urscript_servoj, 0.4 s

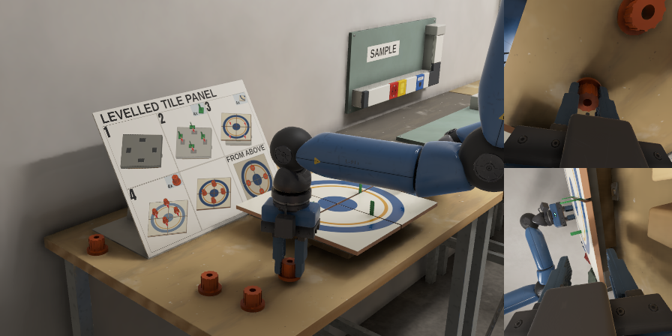R joints 18 7 56 72 -101 -31, 403 -103 70, -1 98 -18, 0 -18 -98, 52. L joints 14 -1 91 0 -90 99, 416 303 27, 0 0 -100, 91 40 0, 27. Torso joints 835. Base. Camera -206 1079 579, 64 -69 -34, -74 -68 0
servoj([0.3182, 0.1136, 0.9689, 1.2505, -1.7631, -0.5467]) # right
rq_move(113) # right
servoj([0.2530, -0.0185, 1.5921, -0.0013, -1.5763, 1.7339]) # left
rq_move(181) # left
set_torso([0.835])
set_base([0.000, 0.000, 0.0000])

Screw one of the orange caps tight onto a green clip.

servoj([0.3183, 0.1155, 0.9655, 1.2503, -1.7629, -0.5476]) # right
servoj([0.0994, 0.0392, 1.7300, 0.0000, -1.7730, 2.0289]) # left
rq_move(255) # left
